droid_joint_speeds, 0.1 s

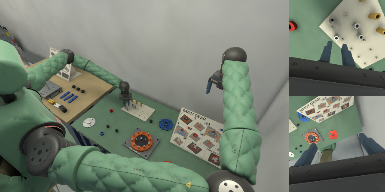R joints 112 63 -97 94 -80 101 -149, 781 -485 609, 0 0 -100, 0 -100 0, 110. L joints 80 45 -112 101 -105 63 -72, 726 237 89, 0 0 -100, 73 -68 0, 26. Torso joints 924. Base. Camera 123 -678 1159, 50 55 -67, 73 -69 -3

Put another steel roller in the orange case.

[0.00, 0.00, 0.00, 0.00, 0.00, 0.00, 0.00, 0.00, -0.02, -0.02, 0.01, -0.04, 0.05, -0.01, -0.05, 0.77, 0.001, 0.000, 0.000, 0.00]
